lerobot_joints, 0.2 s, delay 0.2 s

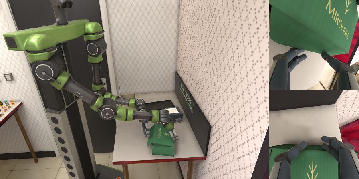R joints -27 38 42 40 -58 73, 675 132 936, 41 8 -91, 32 -94 6, 40, tips 0 -29 146, 12 28 146, -12 28 147. L joints 6 -12 96 75 -61 90, 481 104 922, 33 -45 -83, 46 -69 56, 41, tips 0 28 145, 12 -32 147, -12 -28 146. Torso joints 776. Base. Camera 809 -844 1797, -35 82 -45, 93 36 -6
{"right_j1.pos": -27.0, "right_j2.pos": 37.7, "right_j3.pos": 41.7, "right_j4.pos": 40.0, "right_j5.pos": -58.3, "right_j6.pos": 73.4, "right_grip.pos": 31, "right_thumb_x.pos": 0.0, "right_thumb_y.pos": -28.9, "right_thumb_z.pos": 146.0, "right_index_x.pos": 11.5, "right_index_y.pos": 27.8, "right_index_z.pos": 146.4, "right_middle_x.pos": -11.5, "right_middle_y.pos": 28.0, "right_middle_z.pos": 146.6, "left_j1.pos": 6.3, "left_j2.pos": -12.1, "left_j3.pos": 95.7, "left_j4.pos": 75.4, "left_j5.pos": -60.9, "left_j6.pos": 90.2, "left_grip.pos": 32, "left_thumb_x.pos": 0.0, "left_thumb_y.pos": 28.0, "left_thumb_z.pos": 145.4, "left_index_x.pos": 11.5, "left_index_y.pos": -32.2, "left_index_z.pos": 147.3, "left_middle_x.pos": -11.5, "left_middle_y.pos": -27.8, "left_middle_z.pos": 146.2, "t1.pos": 776.3, "forward.pos": 0.0, "left.pos": 0.0, "turn_left.pos": 0.0}

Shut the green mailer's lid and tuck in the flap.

{"right_j1.pos": -27.1, "right_j2.pos": 37.4, "right_j3.pos": 42.1, "right_j4.pos": 39.9, "right_j5.pos": -58.7, "right_j6.pos": 73.6, "right_grip.pos": 32, "right_thumb_x.pos": 0.0, "right_thumb_y.pos": -29.4, "right_thumb_z.pos": 145.6, "right_index_x.pos": 11.5, "right_index_y.pos": 27.2, "right_index_z.pos": 145.8, "right_middle_x.pos": -11.5, "right_middle_y.pos": 28.4, "right_middle_z.pos": 146.3, "left_j1.pos": 6.1, "left_j2.pos": -10.6, "left_j3.pos": 100.1, "left_j4.pos": 71.8, "left_j5.pos": -62.2, "left_j6.pos": 96.7, "left_grip.pos": 31, "left_thumb_x.pos": 0.0, "left_thumb_y.pos": 30.0, "left_thumb_z.pos": 145.5, "left_index_x.pos": 11.5, "left_index_y.pos": -23.2, "left_index_z.pos": 145.4, "left_middle_x.pos": -11.5, "left_middle_y.pos": -27.5, "left_middle_z.pos": 145.8, "t1.pos": 776.4, "forward.pos": -0.2, "left.pos": -0.1, "turn_left.pos": 0.0}
